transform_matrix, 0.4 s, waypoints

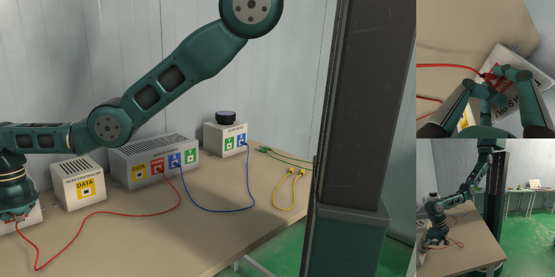R 643 91 872, 45 -28 -85, 73 -45 52, 35, tips 0 29 106, 21 12 152, -21 12 152. Base. Camera -23 573 1324, 28 -90 -33, -95 -30 0
matrix: 0.523 0.726 0.447 0.643 0.852 -0.445 -0.275 0.091 -0.001 0.525 -0.851 0.872; gripper: 0.035; thumb: 0.000 0.029 0.106; index: 0.021 0.012 0.152; middle: -0.021 0.012 0.152
base: 0.000 0.000 0.000

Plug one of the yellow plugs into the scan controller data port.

matrix: 0.527 0.724 0.445 0.634 0.850 -0.448 -0.277 0.094 -0.001 0.525 -0.851 0.892
